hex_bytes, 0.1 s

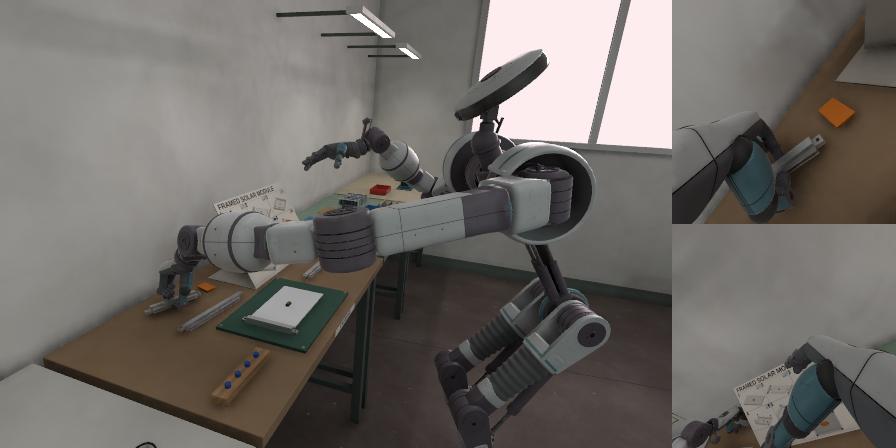R -45 220 1415, -49 43 -76, -81 9 58, 119, tips 21 -14 152, 30 130 154, 6 130 155. L -450 576 984, -13 98 -16, 80 0 -61, 6, tips 24 -38 132, 27 -75 135, 9 -54 87. Camera 1385, 1 30 95, 100 -4 0

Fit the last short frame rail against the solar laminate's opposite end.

80080080080080080000080080080080080080080080080083183177684C7F5841F868008008007FA7F38088007FF7EE
